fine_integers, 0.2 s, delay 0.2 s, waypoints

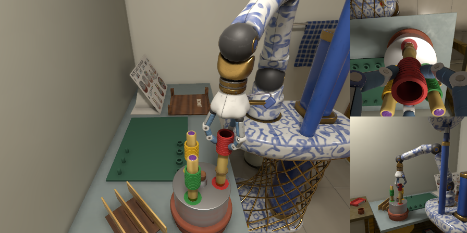R 294 358 344, 1 -1 -100, 55 83 0, 35, tips 0 -24 145, 21 14 145, -23 14 145. Camera 396 782 692, 6 -84 -54, -100 -4 -5
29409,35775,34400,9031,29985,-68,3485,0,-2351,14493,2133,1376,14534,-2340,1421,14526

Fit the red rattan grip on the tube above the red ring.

29409,35792,33774,9181,29987,-50,2118,0,545,12838,-1642,-780,11831,1351,-830,11812
